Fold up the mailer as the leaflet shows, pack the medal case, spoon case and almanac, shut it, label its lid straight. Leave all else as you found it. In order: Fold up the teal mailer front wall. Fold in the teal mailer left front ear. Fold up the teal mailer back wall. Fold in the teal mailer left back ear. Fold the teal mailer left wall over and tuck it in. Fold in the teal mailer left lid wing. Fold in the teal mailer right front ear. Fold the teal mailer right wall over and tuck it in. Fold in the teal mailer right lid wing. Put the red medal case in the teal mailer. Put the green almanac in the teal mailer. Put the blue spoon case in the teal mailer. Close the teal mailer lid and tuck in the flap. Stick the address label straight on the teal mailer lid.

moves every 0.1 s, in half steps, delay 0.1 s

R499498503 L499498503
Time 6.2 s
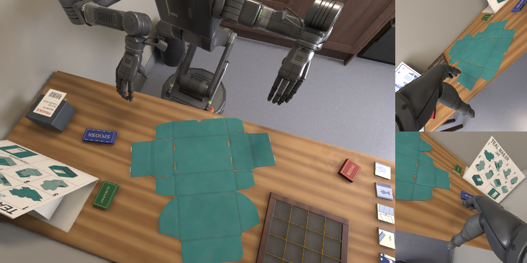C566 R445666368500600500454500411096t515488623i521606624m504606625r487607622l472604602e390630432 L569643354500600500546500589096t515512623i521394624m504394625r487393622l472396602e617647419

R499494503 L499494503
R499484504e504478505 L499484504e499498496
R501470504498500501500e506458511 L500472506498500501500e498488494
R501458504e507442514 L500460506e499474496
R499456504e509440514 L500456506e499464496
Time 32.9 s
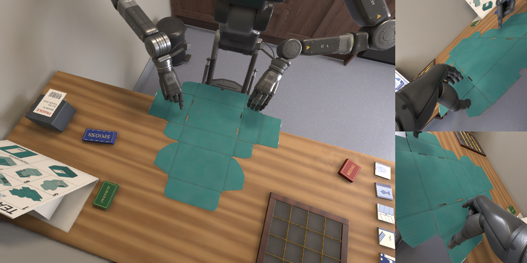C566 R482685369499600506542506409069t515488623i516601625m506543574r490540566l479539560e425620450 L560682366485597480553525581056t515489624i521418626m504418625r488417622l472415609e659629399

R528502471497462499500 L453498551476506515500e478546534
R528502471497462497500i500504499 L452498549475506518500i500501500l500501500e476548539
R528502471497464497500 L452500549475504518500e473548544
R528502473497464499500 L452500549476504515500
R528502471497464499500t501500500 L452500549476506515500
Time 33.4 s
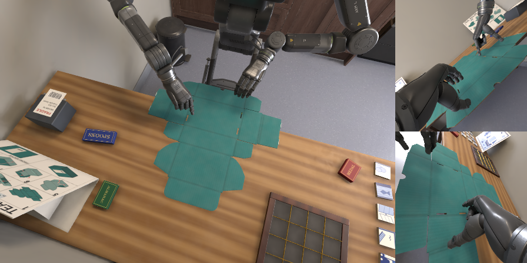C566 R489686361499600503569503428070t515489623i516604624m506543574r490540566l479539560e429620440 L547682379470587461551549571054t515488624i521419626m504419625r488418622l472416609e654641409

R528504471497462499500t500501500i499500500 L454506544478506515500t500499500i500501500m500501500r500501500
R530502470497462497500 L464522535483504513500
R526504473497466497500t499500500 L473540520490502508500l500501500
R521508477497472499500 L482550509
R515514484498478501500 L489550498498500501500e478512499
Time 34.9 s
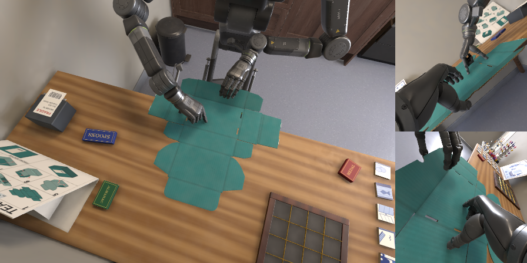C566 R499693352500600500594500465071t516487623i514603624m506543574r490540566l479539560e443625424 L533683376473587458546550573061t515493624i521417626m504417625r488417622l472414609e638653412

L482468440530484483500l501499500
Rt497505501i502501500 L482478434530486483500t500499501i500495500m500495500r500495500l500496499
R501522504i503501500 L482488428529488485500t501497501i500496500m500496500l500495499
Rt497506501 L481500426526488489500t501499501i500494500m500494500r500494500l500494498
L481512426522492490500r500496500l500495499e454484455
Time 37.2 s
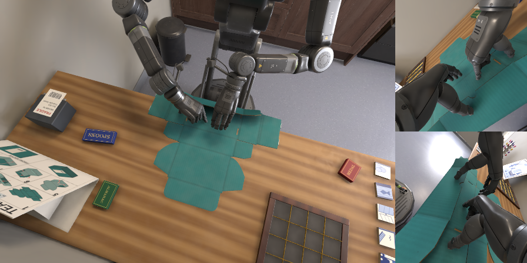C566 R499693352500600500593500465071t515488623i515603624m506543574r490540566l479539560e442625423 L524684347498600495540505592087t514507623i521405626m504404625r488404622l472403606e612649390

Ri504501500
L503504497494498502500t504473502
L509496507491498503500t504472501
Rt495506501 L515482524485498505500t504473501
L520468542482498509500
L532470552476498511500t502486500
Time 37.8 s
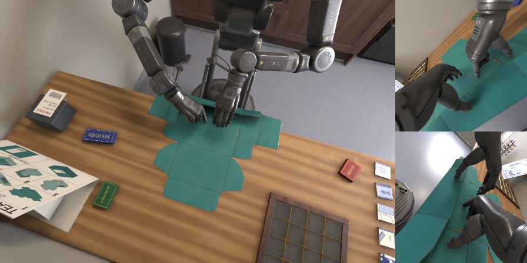C566 R499693351500600500593500464071t516488623i515604624m506543574r490540566l479539560e442624423 L526682350496600491539510591073t516492625i521405626m504404625r488404622l472403606e614650392

L544480556468498512500t501497500e567512548
L555490557464498513500t499504500e578508555
L556496554465498515500t498509500e580504562
Rt494506501 L568504539467496514500t498511500e588492561
L584512520467496514500t498515500e599476555
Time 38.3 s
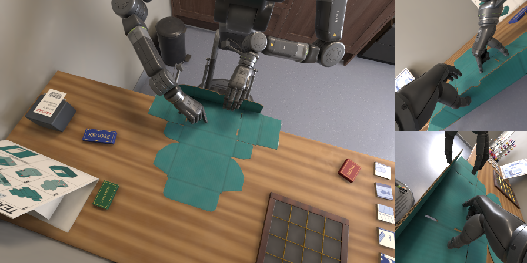C566 R498693351500600500593500464071t516488623i515604624m506543574r490540566l479539560e442624423 L536677363486593466536537586066t518485625i521405626m504404625r488404622l472403606e631653404

L597520498471496513500t498513499e603460543
L603526486474496510500e596450535
Rt494507500 L590524471479498508500e574452522
L569522462483498506500e550462507
Ri504501499 L535514449489498504500
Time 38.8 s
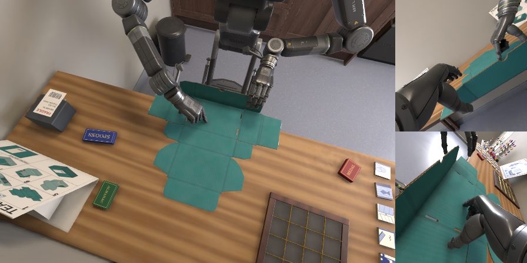C566 R499693351500600500593500464071t515488623i515604624m506543574r490540566l479539560e442624423 L559680363478579443528561574082t515502625i521405626m504404625r488404622l472403606e654643414

Rt492506500 L504506441
L482500439502500499500
Rt495506501 L472500442508500497500
Rt497506501i504503499 L464502447517500494500
Rt498506501 L457504452524500491500e457506447
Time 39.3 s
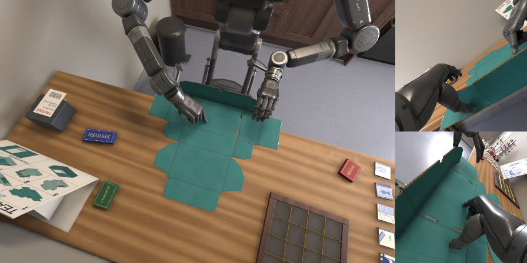C566 R499693351499600500593501464069t513490622i515603624m506543574r490540566l479539560e442624423 L561682349478578441527563573084t515503624i521405626m504404625r488404622l472403606e654642410

Ri504504498 L453506460532500488500
Rt499506501 L456508472534502488500
Ri505505498 L455510482536502487500t501497501
Ri504505498 L457510488536502487500
Rt499505501i504506498 L457512494537504484500
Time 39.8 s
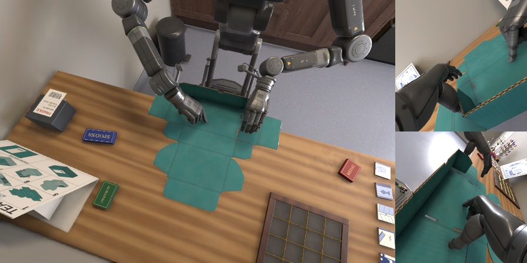C566 R498693351499600500594501465069t514490622i516604624m506543574r490540566l479539560e442624423 L550685341486592464533539586083t514503624i521405626m504404625r488404622l472403606e642642396

Ri504506497 L458516502537506484500t501499500
Ri503506497 L458516513535506485500
Rt499505501 L458518520531506486500e447494466
Ri503507497 L462514529526506489500t501501500
Rt499505501 L470512534519506493500
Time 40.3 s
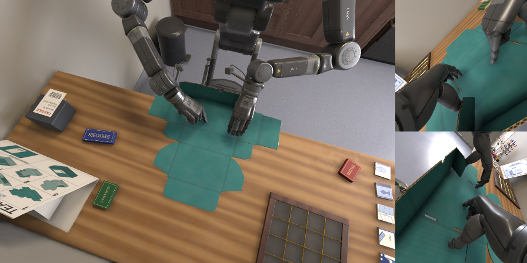C566 R498693351499600500594501465069t514490623i516604624m506543574r490540566l479539560e442624423 L539689344498600494540506591081t515501625i521405626m504404625r488404622l472403606e628641386

L480508537509506497500
Ri502507497 L488504532504504499500
L494500519t502502500
Ri502507497 L498500507
Rt500505501 Lt503504499
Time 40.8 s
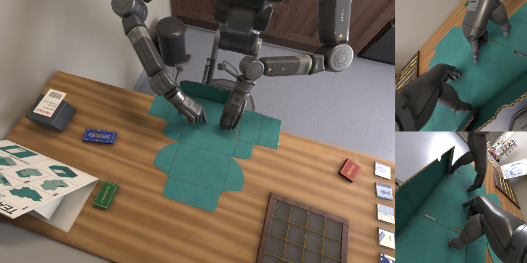C566 R498693351499600500594501465069t515490623i516605624m506543574r490540566l479539560e442624423 L535691352502600503544497590080t514500625i521405626m504404625r488404622l472403606e623643385

Ri502508496 Lt503505499
Lt504506499
Ri502508496 Lt504506499
Lt504506499
Rt500504501 Lt504507499
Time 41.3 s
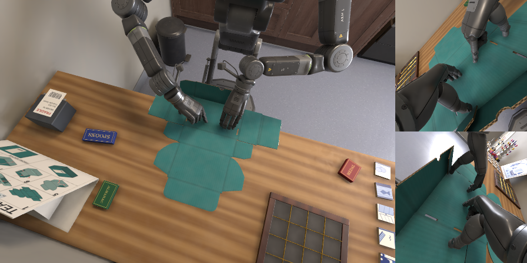C566 R498693351499600500594501465069t515490623i516605624m506543574r490540566l479539560e442624423 L534691352502600503544496590080t514500624i521405626m504404625r488404622l472403606e623643385

Lt505507499
Ri501508496
Lt505507499
hold
Lt505507499
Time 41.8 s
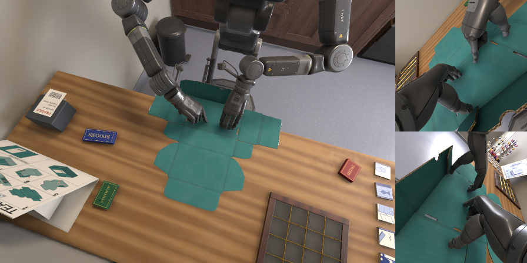C566 R498693351499600500594501465069t515490623i515605624m506543574r490540566l479539560e442624423 L534691352502600503544496590081t514501624i521405626m504404625r488404622l472403606e623643385

Ri501509496
Lt505507499
Rt501504501
Lt505507499
L498500501
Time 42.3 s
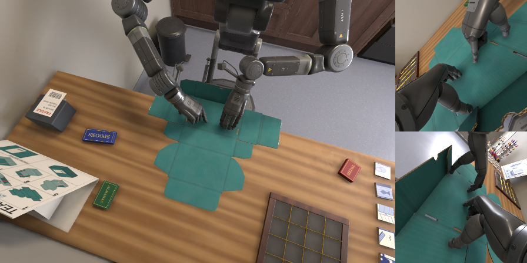C566 R498693351499600500594501466069t514491623i515605624m506543574r490540566l479539560e442624423 L534691352502600503544496590082t515502624i521405626m504404625r488404622l472403606e623643385

L492498495
L481496490498500501500t505507499
L469494492495502504500
R500516506i501508496 L464494496493504505500t502502500
R500498506 L468496501493504505500t500499501
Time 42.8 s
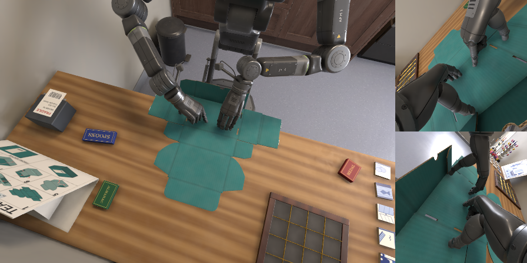C566 R498693351499600500594501466069t514491623i515605624m506543574r490540566l479539560e442624423 L531690351501600502545498589088t519508623i521405626m504404625r488404622l472403606e620643384

R494476502499500498500t501504502i501500500 L477496502492504503500t499498501
R485450493493500494500t501501501i500495502 L491498503t497495501
R471438485487500488500t500502501i499494502 Lt496495500
R457454482480500482500t500502500i499495501 L502500506
R449470478474498475500t500504500i500495501 L505502507
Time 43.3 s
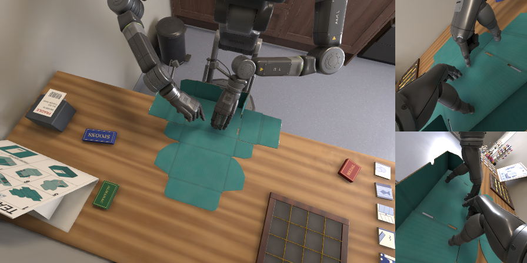C566 R495685349503600496594496466064t515494625i515602625m506543574r490540566l479539560e439622425 L526690350499600497548503588084t517504625i521405626m504404625r488404622l472403606e617644385

R446480475471498474500i500495500 L505504509
R445482471471498472500t500506501i500494501r500500499l500500499 L507506508496500501500
R447482471471498472500t500499500i500501500r500501500 L508504510487500505500
R452486473471498474500t500503500i500497500r500501500 L508502510477500506500e519510517
R460496478475500479500t500502499i500498499r500500501 L507500512471500508500
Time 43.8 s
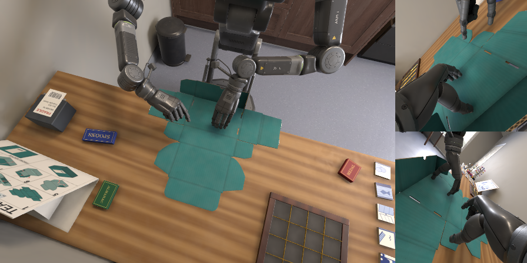C566 R482679342526593473590466472054t515500625i515595626m506543574r490540566l478539559e437627433 L527691352498600493547507588083t515502624i521405626m504404625r488404622l472403606e619645387

R471510485482500485500i500495499 L507502512469500509500
R488528491491500493500t500503500 L504502511471500508500
R501540496t500505500i500495500 L503502509475500507500
R504538499t500510500i500491500m500500499r500500498
R506528498498500501500t499500500i500499500r500500499 L503502503494500502500
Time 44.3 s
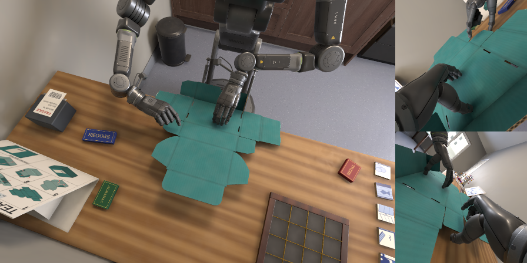C566 R476683337537584461585452478047t515504624i515589625m506543574r490540567l478539559e443633432 L527691354491595470546531583082t515502624i521405626m504404625r488404622l472403606e623649393

R512512498t500499500i500501500m500500501 Lt500501500
R516502496t500498500m500500501r500500501
R512498498e499494496
L502502499
hold
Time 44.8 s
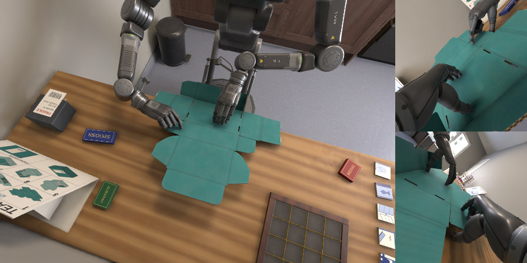C566 R478687337537584460585452478043t515507624i515587625m506543574r490540566l478539559e445634430 L527691354490594468546533583082t515502624i521405626m504404625r488404622l472403606e623649394

Lt501501500
hold
hold
hold
Lt501501500
R503498503i500499500
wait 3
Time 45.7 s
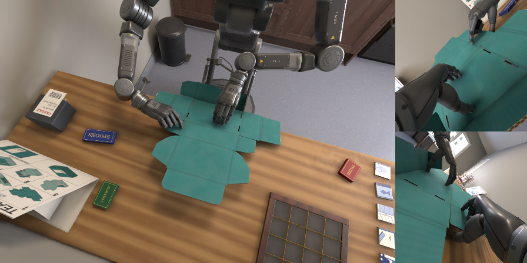C566 R478687337537584460585452478043t515507624i515587625m506543574r490540566l478539559e445634430 L527691354490594468546533583083t515502624i521405626m504404625r488404622l472403606e623649393

R502498499i500498500 L502504499508500497500
Rt500505500i500494500m500500499r500500499 L501504497517500494500
Rt501513500i501486500m500500497r500500497l501501498 L501506496521500492500t501502500
R501498497t501517499i501484499 L501508496521500494500
R503496497t500499500i500499500m500500501r500500501l500500501 L501508496523500494500
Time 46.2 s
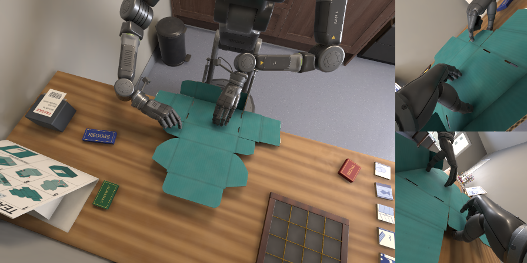C566 R478687337537584460585452478031t516514625i516576625m506543572r490540564l479540558e445634430 L527691353494597478547522586083t515502625i521405626m504404625r488404622l472403606e622648391

Rt499495500i499508500 L501510497523500492500e485486478
Rt499493500 L501512497523500492500
R504498499t499499500i499503500 L501512497523500492500
L501514497523500492500
R502496499t500501500i500497500 L502514499521500492500
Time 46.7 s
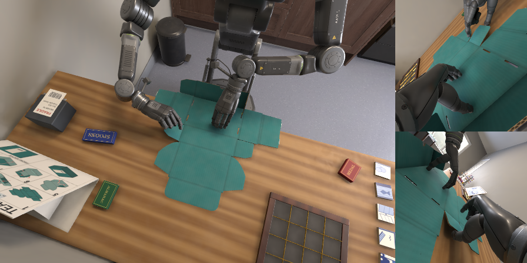C566 R479687336537584460585452478037t515510624i515580625m506543574r490540566l478539559e445633429 L527692352500600498548502588083t515503625i521405626m504404625r488404622l472403606e618644386

R502496499t500506500i501496500 L503514503513500495500
R505494496501500502500t501515499i502488499m500500498r500500498l501500498 Lt499499500m501499501
R507492495504502505500t502525496i503479496m500500497r500500497 Li500499500
R509490497503502508500t502525494i502478494m500500497r500500497l501500497
R509488497503502509500i501487496m500500497r500500497 Lm501499502
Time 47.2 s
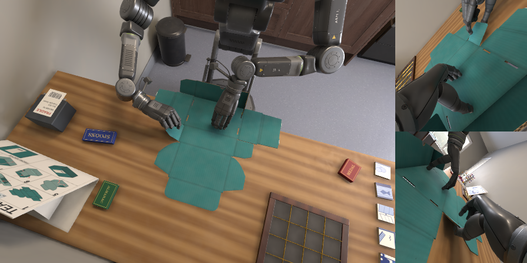C566 R479686335535585461586455477010t516528623i517562623m506543572r490540564l479539557e445633429 L526691352501600502547497588083t515503625i521405626m503405624r488404622l472403606e616644384

R511488496503502509500t499490503i498511504m500500503r500500503l500500503 Li500499499
R511488494503502509500t499487504m500499503r500500502l500500503 Lm502498502
R509490495506502511500t499489503i498509503m500500503r500500503
R509492495506502511500t500503500i500498500r500500501
R507492495506500511500t501511498i501491498m500501498r500501498l500500498
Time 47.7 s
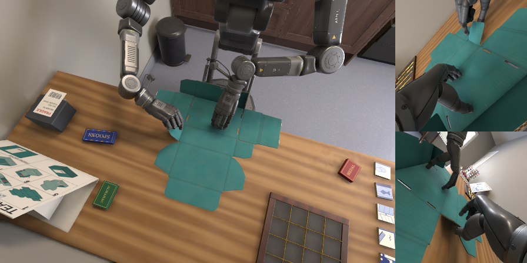C566 R482683334526590464589463474018t515523624i515568625m506543574r490540566l479539559e443630429 L527691352501600502547498588083t515502625i521404625m504404625r488404622l472403606e616644384

R507496495508498510500t501521495i502483495m500500497r500500497 Li500501501
R509496495508498510500t501520494i502484494m500500497r500500497l501500497
R509496495508498510500t502522491i503482492m500500497r500500497 Lm501498503
R509496495508498510500t502521490i503483491m500500497r500500497l501501498
R506496493508500510500m500500497r500500497l500500498
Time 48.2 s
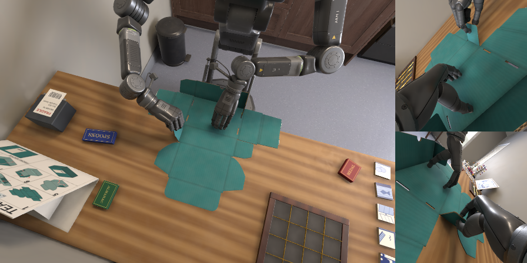C566 R483683333518594470593473473000t516540621i517552621m506544569r490540562l479539556e442627426 L526691352501600502547498588083t515502625i521404626m504405625r488404622l472403606e616644384

R504496494506500511500t502523490i503480490m500500497r500500497l500500498 L504518505m501497502
R503498497t502523489i503479489m500500497l500500498
Ri503478489m500500497r500501498l500501498
Rt502521491i503481491l500501498
Rt502522490i504479490m500501498r499501498 Lm501497501
Rt503525488i505478488r499501499l500501499
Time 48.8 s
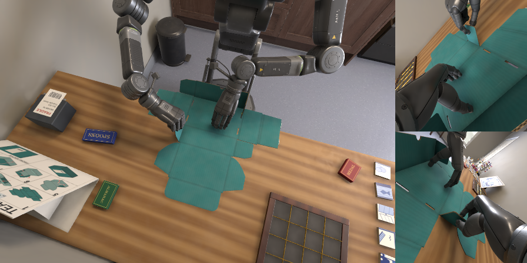C566 R484682333513596474594479472000t516540621i517552622m507544564r491541558l479541552e443625423 L526691352501600502547498588083t515502625i521405626m504404626r488404622l472403606e616644384

Rt503528486i505475486m500501499
Rr500502499
Lm500497501
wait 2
R501498504491500503500t503527487i505476486 L503526503
R504494511479498508500t503526488i505477487 L505532502506500498500
R507490519472498510500 L506532504m501496502
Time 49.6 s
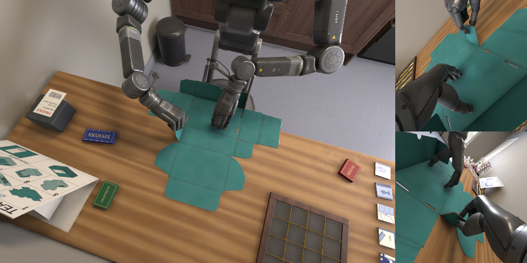C566 R484682333512594469594480473000t516540622i517551622m507545563r490543556l478542551e442625424 L526692352501600501547499588082t515502625i521405626m503405624r488404622l472403606e616644384

R511488524469498514500t503525488i505478488e465500551 Li500499499
R511490526465498515500e464498554 Li500498499
R513492529464498513500 Lm502494503
R512494534467498514500 Li500499500
R516496537472500517500t503524489 Lt500499500m502493503
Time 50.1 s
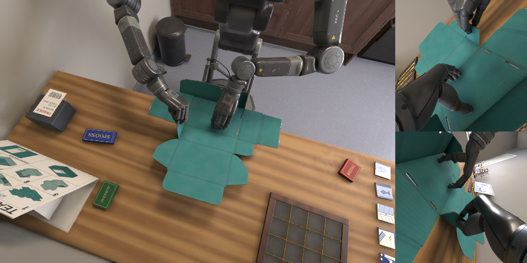C566 R486679339501582443597485480000t516540622i517552623m507545563r490543556l478542551e434626437 L526692352500600500547501588083t515503624i521404625m504406624r488404622l472403606e617644385

R518500538480500516500 Lm501492503
R520504537487502516500 Li500501500m501491503
R521510535495506515500 Lm501491503
R523514534500510513500 Lm501490502
R524518532503516509500 Lm501489502
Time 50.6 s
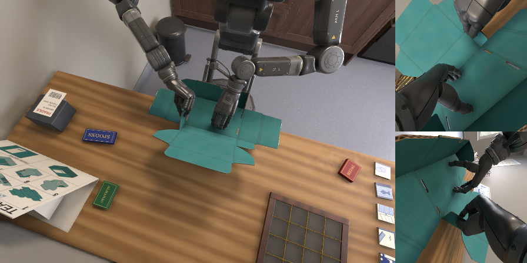C566 R490679347488572431598495479000t515540623i517552623m507545563r490543556l478542551e431626446 L526692352500600499547501588082t515502624i521404625m504406625r488404622l472403606e617644385

R525520527505522507500
R525522523506530504500
R524520519504536501500 Lm500489502
R522520513503534497500 Lm500489502
R518518508502528495500 Lm500488502
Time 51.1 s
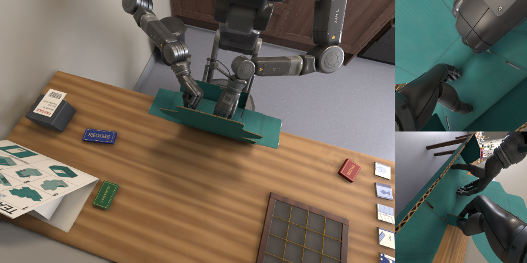C566 R494682353470572437590499457000t514540622i517552623m507545563r490543556l478542551e440641454 L526692352500600499547501588082t515502624i521404625m504406625r488404622l472403606e617644385

R513520506503518497500t507523489
R508520504 Lm501488502
R503516501 Lm501488502
Lm501488502
hold
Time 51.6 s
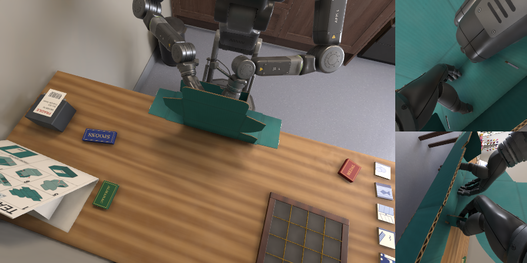C566 R496684354465572440585498448000t514540622i517552623m507545563r490543556l478542551e448648457 L526692352500600499547501588082t515502624i521404625m504405625r488404622l472403606e617644385

hold
R501518504t507526487i506474485 Lm501487501
R500524506t507527486i506474484
R500524506t507529485i506472483
hold
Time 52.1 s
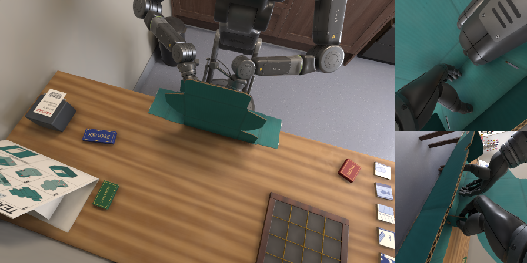C566 R496686354465572440585497448000t514540622i517552623m507545563r490543556l478542551e448649458 L526692352500600499547501588082t515502624i521404625m504404625r488404622l472403606e617644385

hold
R500530500 Lm501487501
R500542500
R499542503t506530485i506473484
R498540501 L504530499m501488501
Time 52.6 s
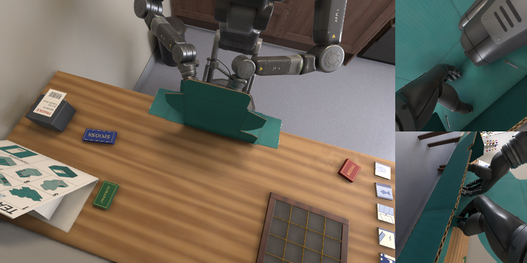C566 R497686355465571439585496448000t511541622i517552623m507545563r490543556l478542551e449649458 L526692353500600499547501588083t515502624i521404625m504403625r488404622l472403606e617644385

L506522498509502497500m501489501
L508512497506502498500t500498500i500502500m500497501r500502500l500502501
L511494496499502503500t500495501i500504501m500500501
L515472495489500506500t500486501i500508501m500505500r500505500l500503501
L517448494481500511500t501473500i500514501m500510499e537490501
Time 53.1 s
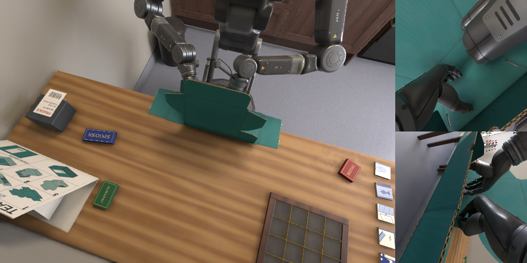C566 R497687355466571439585496448000t510541622i517552623m507545563r490543556l478542551e449650459 L528691353498600497548504588079t515499625i521407626m504402626r488406622l472405607e619644386

L518438496477500513500t501472498i500514500m500510499r500504500l500502501
L510442492473500514500t500509499i500497499m500500499l500502501
L503448490471498515500t499515499i500495499m500504500r500505500l500505502
L496452489468496516500t499515499r500504500l500503501
L495454487468494518500t500502500i500502500m500502501r500502500
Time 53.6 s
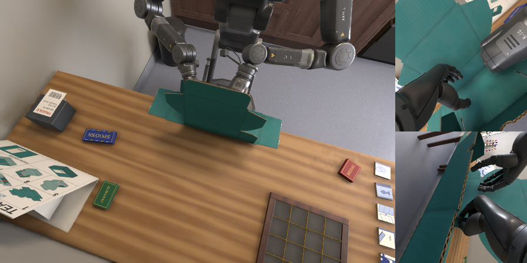C566 R497687355466571439585496448000t510541622i517552623m507545563r490543556l478542551e449650459 L530676351486595473545531584062t515490625i521414625m504412625r488412622l472410609e627643388

L493456488468494518500t500499500i500501500r500503500l500503500
L495458485469494515500t500493500i500503500m500501500r500505500l500504500e502508512
L493466481476496511500t500498500r500502500l500498499
L490474472484498508500t500497500i500505500m500505499r500504500l499497498
L488482462491498505500m500505500l499496498
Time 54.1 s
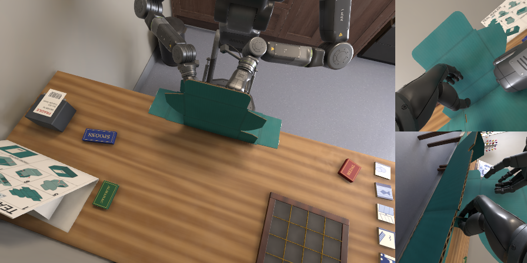C566 R497687355466571439585496448000t510541622i517552623m507545563r490543556l478542551e449650459 L528664347476583449536556575056t515487624i521417625m504414625r488417622l474417611e628646391

L487486454t500496500i500505500m500505500r500505500l499500498
L486488450m500505500l499504498
L487490452t500495500i500503500m500501500r500503500
L491492463t501486498i500508499m500502500e491488480
L493494475t501480496i500511498m500503499
